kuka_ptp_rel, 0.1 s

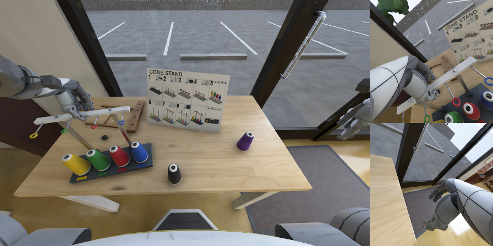R joints 106 127 -91 133 -105 87 -104, 364 -498 252, -1 0 -100, 64 -77 0, 60, tips 12 12 134, 26 89 136, 7 89 135, -11 43 71. L joints 132 105 -112 137 -99 71 -113, 430 316 276, 3 0 -100, -99 -17 -3, 30, tips 15 -27 134, 25 -74 136, 7 -74 135, -11 -74 131. Torso joints 652. Base. Camera 131 -2 549, 67 -1 -74, -2 -100 0

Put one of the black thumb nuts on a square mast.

R: GRIP(60.6)
L: PTP_REL {A1 0.58, A2 0.11, A3 0.85, A4 -0.77, A5 1.31, A6 0.92, A7 -1.03}
L: GRIP(30.7)
